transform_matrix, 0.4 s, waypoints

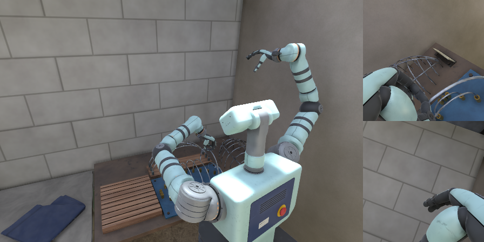R 378 -352 687, 62 35 -70, 78 -28 55, 81, tips 13 -10 103, 18 89 104, 3 90 105. L 425 -147 201, -12 6 -99, 20 98 4, 0, tips 15 -33 90, 16 -43 91, 6 -37 53. Base. Camera -331 513 827, 78 -48 -40, -53 -85 0
right matrix: 0.007 0.782 0.623 0.378 0.893 -0.285 0.348 -0.352 0.450 0.554 -0.701 0.687; gripper: 0.081; thumb: 0.013 -0.010 0.103; index: 0.018 0.089 0.104; middle: 0.003 0.090 0.105
left matrix: -0.973 0.196 -0.123 0.425 0.189 0.980 0.064 -0.147 0.133 0.039 -0.990 0.201; gripper: 0.000; thumb: 0.015 -0.033 0.090; index: 0.016 -0.043 0.091; middle: 0.006 -0.037 0.053
base: 0.000 0.000 0.000

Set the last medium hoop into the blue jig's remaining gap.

right matrix: 0.006 0.782 0.623 0.378 0.894 -0.284 0.347 -0.352 0.448 0.555 -0.701 0.687
left matrix: -0.973 0.195 -0.121 0.424 0.189 0.980 0.061 -0.149 0.130 0.036 -0.991 0.152; thumb: 0.018 -0.051 0.078; index: 0.020 -0.026 0.078; middle: 0.006 -0.037 0.054
